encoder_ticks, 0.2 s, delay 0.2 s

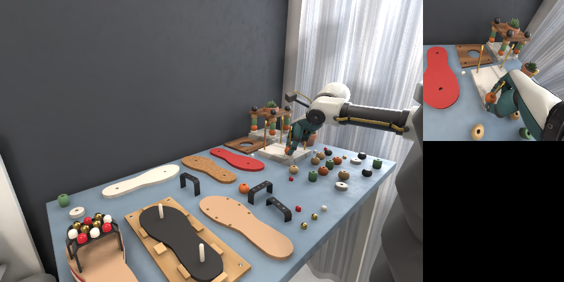R joints 1 19 91 -1 -57 62, 469 -387 58, 22 22 -95, 65 -76 -2, 14, tips 15 25 125, 15 64 125, 7 45 63, -10 43 56, -22 42 51. Torso joints 439. Base. Camera 133 293 346, 69 -64 -33, -69 -72 -4
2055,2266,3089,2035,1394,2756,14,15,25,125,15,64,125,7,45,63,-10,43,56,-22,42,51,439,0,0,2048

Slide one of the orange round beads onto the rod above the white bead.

2054,2280,3132,2047,1352,2757,18,15,22,125,15,67,125,7,45,63,-10,42,56,-21,41,52,439,0,0,2048
